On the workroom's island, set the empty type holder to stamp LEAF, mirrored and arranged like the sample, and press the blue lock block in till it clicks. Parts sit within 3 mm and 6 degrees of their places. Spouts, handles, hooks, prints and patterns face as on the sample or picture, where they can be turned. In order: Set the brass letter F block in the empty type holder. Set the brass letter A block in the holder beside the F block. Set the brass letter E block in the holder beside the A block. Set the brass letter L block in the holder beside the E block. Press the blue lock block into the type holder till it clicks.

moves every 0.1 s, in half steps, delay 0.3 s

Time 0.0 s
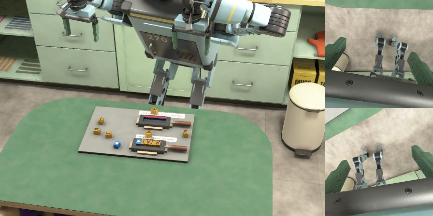C540 R418734633500600499407501538110e379707694 L520738613500600500407500538110e592709612

hold
B500500503
B500500513
B500500525
B500500537
B500500548
B500500558
B500500565
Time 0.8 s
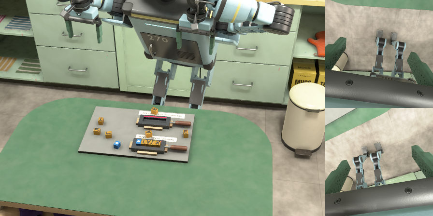C540 R424734627500600499405501531110e382707685 L527738613500600500405500531110e600709618

B500500571
B500500574
B500500575
B500500574
B500500572
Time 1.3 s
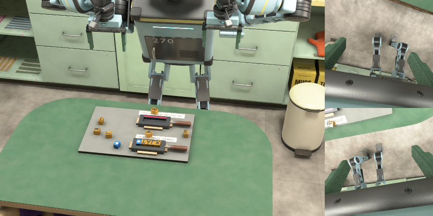C540 R451734608500600499400501506110e395707654 L554738621500600500400500506110e622709644

B500500567
B500500559
B500500550
B500500540
B500500529
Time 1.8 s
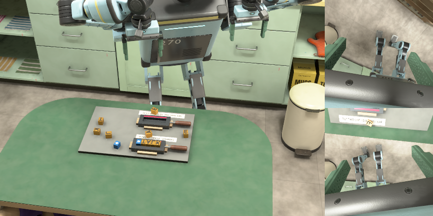C540 R482734597501600499402500480110e416707626 L578738636500600500402500480110e639709676

B500500517
hold
hold
hold
hold
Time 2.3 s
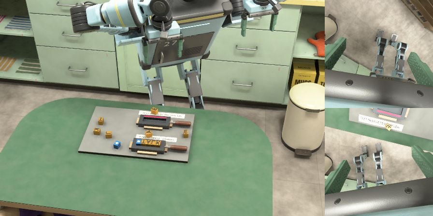C540 R494734595501600499404500470110e425707618 L586738643500600500405500470110e642709689

hold
R498514499500514500460
R495530497500528500460
R490548497500532500460
R487564495500532500460
R486578492500534500460e473526499
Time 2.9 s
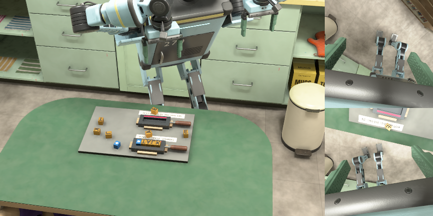C540 R494736594501600499403500478096e424708618 L586738643500600500404500470110e642709689

R484586491502534501472e476528498
R483588493500532500500e476532498
R483588493500532500500e477536496
R485584494500532500500e479534497
R485582494500532500500e484534496
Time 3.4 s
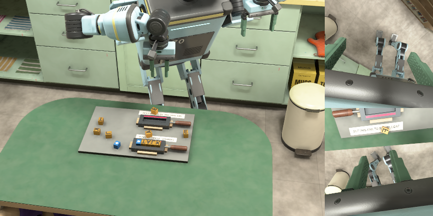C540 R490754593500600500400500506032e419714617 L586738643500600500404500471110e642709689

R487570495500532500500e488526498
R489556496500532500500e491516500
R492538498500532500500
R497524498500530500500
R498512499500520500500
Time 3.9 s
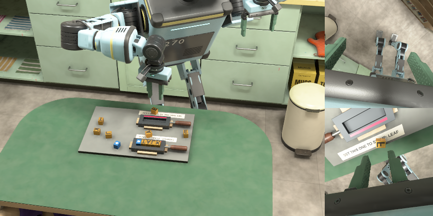C540 R486778591500600500408500539032e413724616 L586738643500600500404500470110e642709689

hold
hold
R498520499500500500500
R498540499500502500500
R498540499
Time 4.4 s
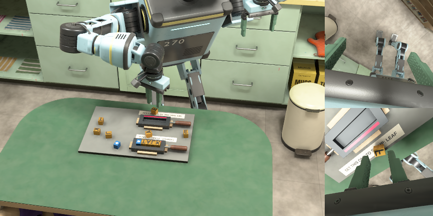C540 R485783590500600500417500555032e413725616 L586738643500600500404500470110e642709689

R499526502
R499512502
R500504500
hold
R500500500500500500468
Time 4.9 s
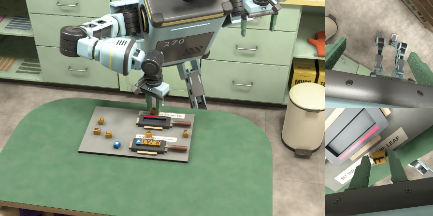C540 R485790590500600500417500556032e412728615 L586738643500600500404500470110e642709689

R500500500
hold
hold
R500496500
R500482500
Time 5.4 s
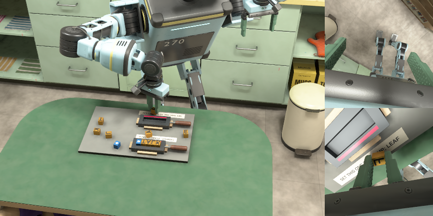C540 R485790590500600500417500556021e412728615 L586738643500600500404500470110e642709689

R502464497500502500500
R507460488500516500500
R511466476500532500500e518478497
R517478462500538500500e526480492
R524486449500540500500e537486484
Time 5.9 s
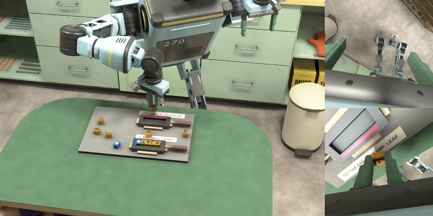C540 R485784589500600500420500560021e413726615 L586738643500600500404500470110e642709689

R524494449500540500500
R521500455497538501500
R516502468497538501500
R509500480498540499500
R503500490498552499500
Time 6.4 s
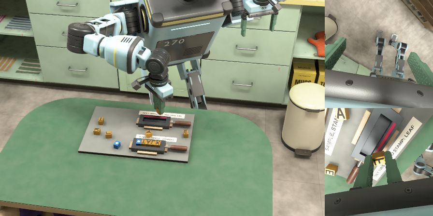C540 R491781577500600500448500585021e422723612 L586738643500600500404500470110e642709689

R502500497500562500500e506490501
R500498500500566500500
R500500500500564500500
R500510500500540500500
R500520500
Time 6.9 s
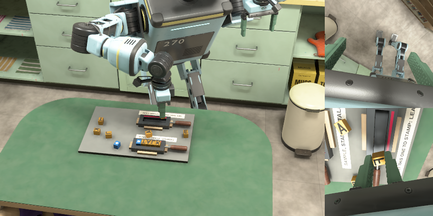C540 R493781574501600500491500600021e424722611 L586738643500600500404500470110e642709689

R500516500
hold
hold
R502506501501500498500
R504514500503500499500
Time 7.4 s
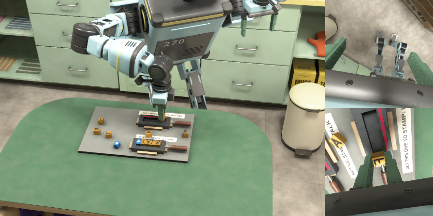C540 R493784574501600500515500599021e424722611 L586738643500600500404500470110e642709689

R503516499503500499500
R503514499
R503512499
R504508500
R502504501
hold
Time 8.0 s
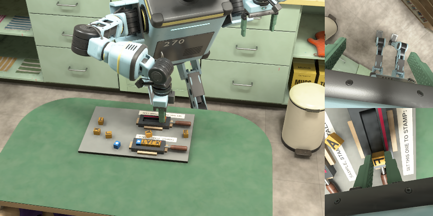C540 R493788574502600501515499599021e425724610 L586738643500600500404500470110e642709689

R502502501
hold
R503502499500500500511
hold
R500502500
hold
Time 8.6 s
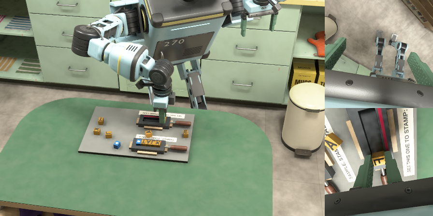C540 R493788574501600501515499599022e425724610 L586738643500600500404500471110e642709689

R500498500
R500486500e502486504
R498476499500502500500
R490478490500516500500
R481490477500532500500
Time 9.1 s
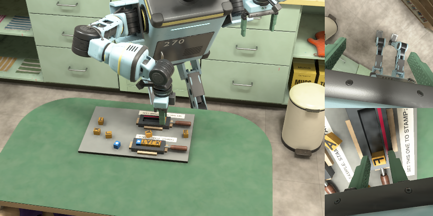C540 R494788574501600501515499599032e425723610 L586738643500600500404500470110e642709689

R466496462499538502500
R455498454499540502500
R455500454499540502500
R461502459499538502500
R473500471499538502500
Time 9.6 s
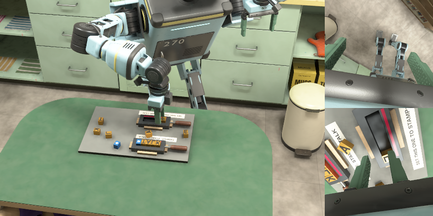C540 R488784568501600500537499593032e424723611 L586738643500600500404500470110e642709689

R483500481499540502500
R492500491499548502500e503490502
R498500496500554500500e506488501
R501498498500556500500
R500500500499554502500
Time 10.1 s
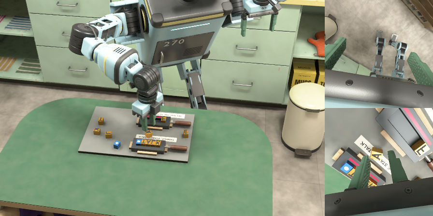C540 R480784560500600500570500571032e423723611 L586738643500600500404500470110e642709689

R500500500499534502500
R500500500500512500500
hold
hold
R502514501
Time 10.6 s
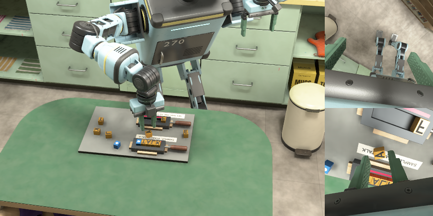C540 R480784559500600500593500537032e424721611 L586738643500600500404500470110e642710688

R502528501500498500500
R500532500
R500526500
hold
R500504500
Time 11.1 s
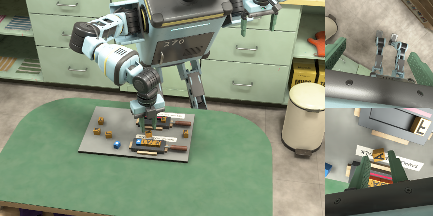C540 R480788559500600500593500537032e424723611 L586738643500600500404500470110e642710688

R500500500500500500468
hold
hold
hold
R500496500
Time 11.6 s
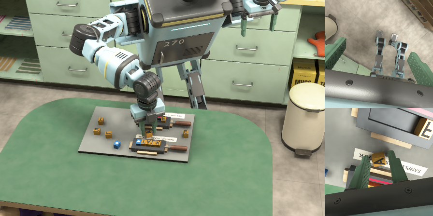C540 R480791559500600500593500537029e424724610 L586738643500600500404500470110e642710688

R500482500
R502466501500498500500
R506460510500484500500
R512464523501468498500
R519478539501462498500e492484509
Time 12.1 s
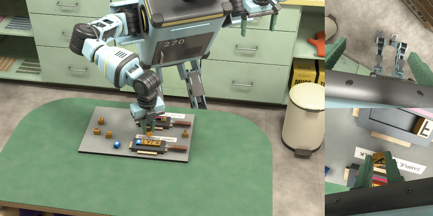C540 R480788559500600500593500537021e424724611 L586738643500600500404500470110e642710688

R527488550501462498500
R527494550500460500500
R524498543500460500500
R517500530501462498500
R510500519503460499500
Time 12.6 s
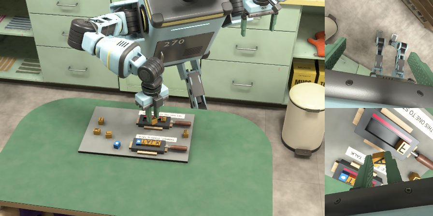C540 R485781569501600500577499564021e422720613 L586738643500600500404500470110e642709688

R504500509501452498500
R502500504501446498500e498504499
R500500500501444498500
R500502500500446500500
R500514500500466500500
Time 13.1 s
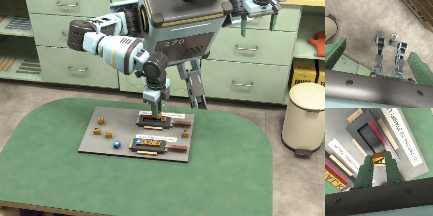C540 R488781575501600501539499592021e421721613 L586738643500600500404500470110e642709688

R500522500500488500500
R500516500
R500506500
hold
hold
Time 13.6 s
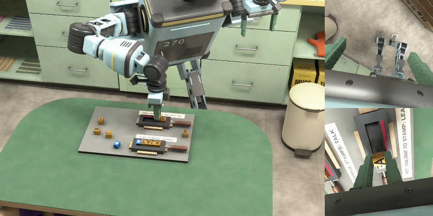C540 R488784575501600501514499599021e421723612 L586738643500600500404500470110e642709689

R500506500
R500512500500502500500
R502514501
R503514499
R503512499
R503508499
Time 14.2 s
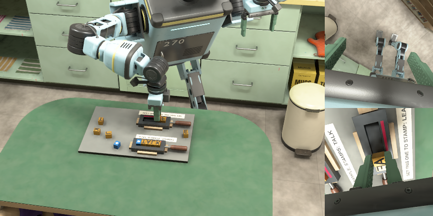C540 R489786575501600501515499599021e421724612 L586738643500600500404500470110e642709689

R503504499
hold
hold
R502504501500500500511
hold
hold
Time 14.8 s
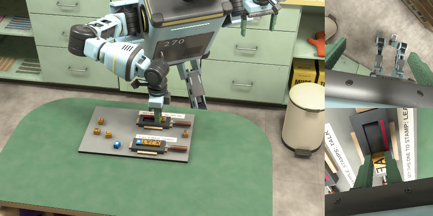C540 R489788575501600501515499599021e422725611 L586738643500600500404500471110e642709688

hold
R500492500
R500480500e500486504
R506476494500498500500e509486500
R517482487500494500500e518488497
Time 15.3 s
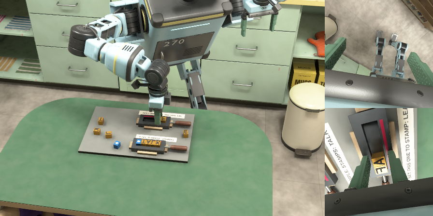C540 R489788575501600501515499599032e422725611 L586738643500600500404500470110e642709689

R532492477500490500500
R547496467500488500500
R558500459500488500500
R565500454497490501500
R564500456497490501500
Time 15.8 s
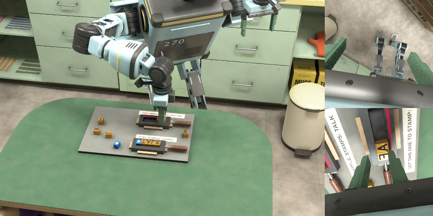C540 R494784571501600501510499600032e426722610 L586738643500600500404500470110e642709689

R553500463500488500500
R538500473500488500500
R525500480498490499500
R514500487497492501500
hold
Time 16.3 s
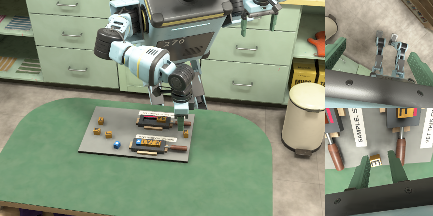C540 R510784560500600501499499600032e446725604 L586738643500600500404500470110e642709689

hold
hold
R500500500
R500502500
R502516501
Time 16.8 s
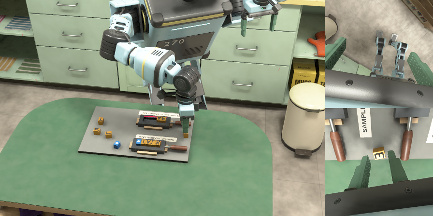C540 R513784558500600500494500600032e451726604 L586738643500600500404500471110e642709689

R502528501501500498500
R500530500
R500524500
R500514500
R500504500
hold
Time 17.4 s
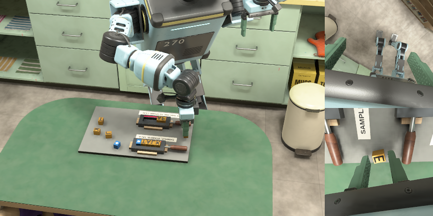C540 R513790558500600500494500600032e451729603 L586738643500600500404500470110e642709689

R500500500500500500468
hold
hold
hold
R500496500
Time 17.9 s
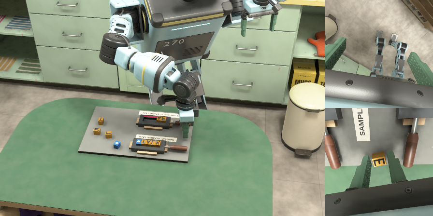C540 R513791558501600500494500600021e451729603 L586738643500600500404500470110e642709689

R500480500
R497464501
R486462508500504500500
R471466518500510500500e466472511
R454476529500512500500
R436488540503510499500
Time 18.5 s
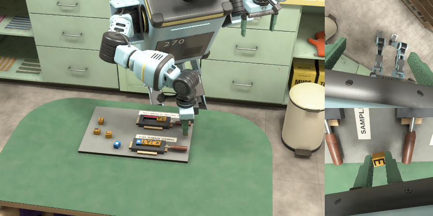C540 R513787558501600500494500600021e450727603 L586738643500600500404500470110e642709689

R423496546503510499500
R419498548501510498500
R429500545503510499500
R443500535502512501500
R461502524502512501500
